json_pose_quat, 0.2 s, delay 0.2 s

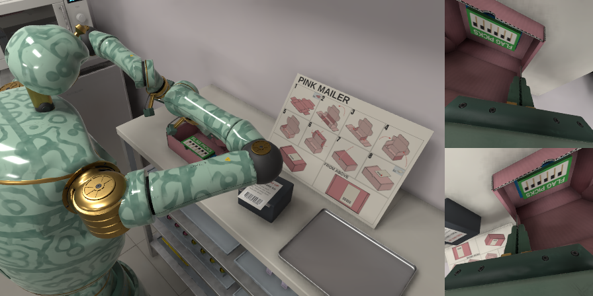R 495 -92 142, 54 -1 -84, 15 98 9, 2. L 496 89 144, 54 1 -84, -14 99 -8, 2. Base. Camera -44 -702 775, 52 56 -65, 73 -68 0
{"right": {"position": [0.495, -0.092, 0.142], "rotation": [0.283, 0.084, 0.955, 0.021], "gripper": 0.002}, "left": {"position": [0.496, 0.089, 0.144], "rotation": [0.282, -0.079, 0.956, -0.016], "gripper": 0.002}, "base": [0.000, 0.000, 0.000]}

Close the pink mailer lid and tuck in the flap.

{"right": {"position": [0.490, -0.088, 0.116], "rotation": [0.405, 0.077, 0.911, 0.030], "gripper": 0.000}, "left": {"position": [0.490, 0.090, 0.116], "rotation": [0.401, -0.073, 0.913, -0.022], "gripper": 0.000}}
